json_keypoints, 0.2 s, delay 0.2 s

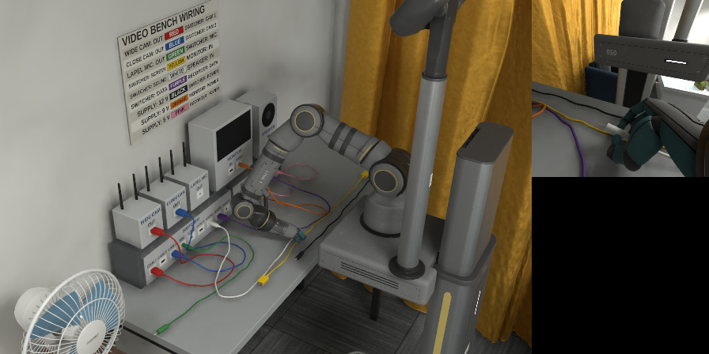R 325 33 15, -3 -62 -79, -100 5 -1, 3, tips 14 27 90, 16 47 91, 5 37 54. Base. Camera -432 1396 1174, 46 -72 -52, -84 -54 0
{"arm": {"points": [328.0, 107.1, 109.4, 336.3, 32.6, 15.1, 313.7, 33.7, 14.9], "thumb": [14.1, 27.1, 90.2], "index": [15.8, 47.3, 91.4], "middle": [5.5, 37.4, 53.7]}, "base": [0.0, 0.0, 0.000]}

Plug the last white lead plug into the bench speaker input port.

{"arm": {"points": [327.9, 107.5, 123.3, 334.6, 32.9, 29.0, 314.7, 34.0, 28.9], "thumb": [14.6, 31.6, 88.6], "index": [15.7, 43.0, 89.1], "middle": [5.5, 37.5, 53.5]}}
